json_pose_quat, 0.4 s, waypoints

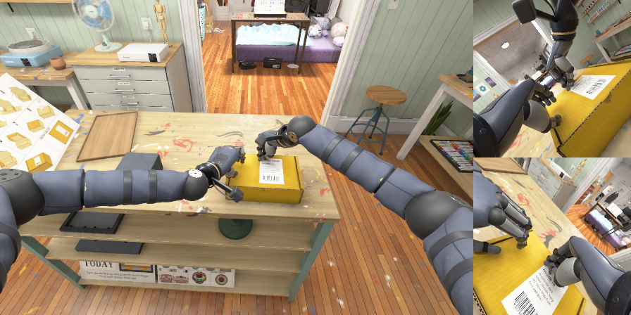R 692 -103 87, 4 10 -99, 93 36 8, 0, tips 15 47 117, 25 51 126, 4 47 123, -13 51 122, -28 53 109. L 642 -14 96, 50 -28 -82, -72 40 -57, 28, tips 15 -26 124, 21 -69 125, 4 -69 125, -12 -70 122, -27 -72 109. Base. Head -1 42. Camera 130 -1 592, 75 -1 -67, -2 -100 0
{"right": {"position": [0.692, -0.103, 0.087], "rotation": [0.009, -0.563, -0.825, -0.052], "gripper": 0.000, "thumb": [0.015, 0.047, 0.117], "index": [0.025, 0.051, 0.126], "middle": [0.004, 0.047, 0.123], "ring": [-0.013, 0.051, 0.122], "little": [-0.028, 0.053, 0.109]}, "left": {"position": [0.642, -0.014, 0.096], "rotation": [0.151, -0.483, 0.824, -0.256], "gripper": 0.028, "thumb": [0.015, -0.026, 0.124], "index": [0.021, -0.069, 0.125], "middle": [0.004, -0.069, 0.125], "ring": [-0.012, -0.070, 0.122], "little": [-0.027, -0.072, 0.109]}, "base": [0.000, 0.000, 0.000], "head": [-0.019, 0.731]}

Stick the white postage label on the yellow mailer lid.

{"right": {"position": [0.694, -0.105, 0.095], "rotation": [0.010, -0.564, -0.824, -0.049], "thumb": [0.011, 0.041, 0.120], "index": [0.025, 0.053, 0.126], "middle": [0.003, 0.052, 0.126], "ring": [-0.013, 0.052, 0.122]}, "left": {"position": [0.641, -0.013, 0.113], "rotation": [0.148, -0.479, 0.828, -0.251], "gripper": 0.045, "thumb": [0.013, -0.008, 0.125]}}
